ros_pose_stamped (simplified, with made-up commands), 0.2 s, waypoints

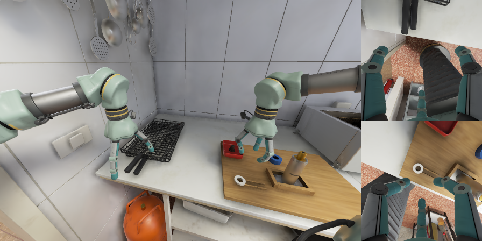R 314 -443 190, 0 -1 -100, -67 -74 1, 56, tips 0 -36 147, 32 18 147, -31 18 147. L 482 -15 203, 0 0 -100, 0 -100 0, 142, tips 0 82 147, 71 -41 147, -71 -41 147. Base. Camera 108 -41 499, 81 -39 -44, -43 -90 0
right_pose: {position: {x: 0.3141, y: -0.4429, z: 0.1898}, orientation: {x: 0.933, y: -0.361, z: 0.000, w: 0.004}}
right_gripper: {position: 0.0562}
right_thumb: {thumb_x: 0.0000, thumb_y: -0.0360, thumb_z: 0.1467}
right_index: {index_x: 0.0317, index_y: 0.0180, index_z: 0.1468}
right_middle: {middle_x: -0.0311, middle_y: 0.0179, middle_z: 0.1466}
left_pose: {position: {x: 0.4823, y: -0.0148, z: 0.2026}, orientation: {x: -1.000, y: 0.000, z: 0.001, w: 0.001}}
left_gripper: {position: 0.1421}
left_thumb: {thumb_x: 0.0000, thumb_y: 0.0820, thumb_z: 0.1466}
left_index: {index_x: 0.0711, index_y: -0.0411, index_z: 0.1465}
left_middle: {middle_x: -0.0711, middle_y: -0.0411, middle_z: 0.1465}
base: {forward: 0.0000, left: 0.0000, turn_left: 0.000}

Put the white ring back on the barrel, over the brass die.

right_pose: {position: {x: 0.3203, y: -0.4294, z: 0.1311}, orientation: {x: 0.939, y: -0.344, z: -0.001, w: 0.000}}
right_gripper: {position: 0.0565}
right_thumb: {thumb_x: 0.0000, thumb_y: -0.0354, thumb_z: 0.1464}
right_index: {index_x: 0.0316, index_y: 0.0179, index_z: 0.1469}
right_middle: {middle_x: -0.0314, middle_y: 0.0180, middle_z: 0.1466}
left_pose: {position: {x: 0.4824, y: -0.0155, z: 0.2025}, orientation: {x: -1.000, y: 0.000, z: 0.000, w: 0.000}}
